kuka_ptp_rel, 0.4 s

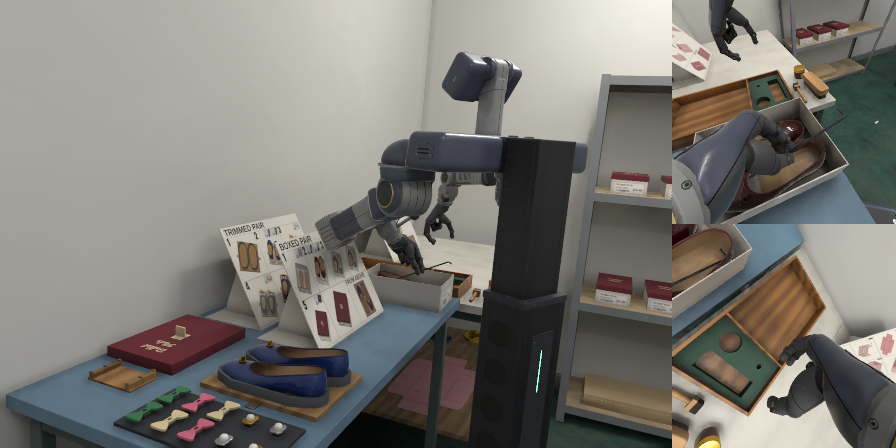R joints 48 95 -108 37 109 -65 -50, 600 -510 175, -22 -39 -89, 79 46 -39, 58, tips 15 10 124, 24 84 126, 7 83 125, -10 41 66, -22 39 59. L joints -8 65 -72 56 88 -56 -2, 435 -224 116, -44 -18 -88, -45 89 4, 0, tips 15 -39 125, 24 -54 126, 7 -54 125, -10 -43 57, -22 -42 52. Torso joints 623. Base. Camera -835 1096 553, 78 -60 -16, -60 -80 6

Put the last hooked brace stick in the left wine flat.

R: GRIP(58.1)
L: PTP_REL {A1 -1.49, A2 -3.02, A3 -0.06, A4 -7.32, A5 2.46, A6 2.75, A7 -8.61}
L: GRIP(0.0)
L: SET_thumb({thumb_x -1.3, thumb_y -0.1, thumb_z -0.4})
L: SET_middle({middle_x -0.6, middle_y -1.4, middle_z 0.9})
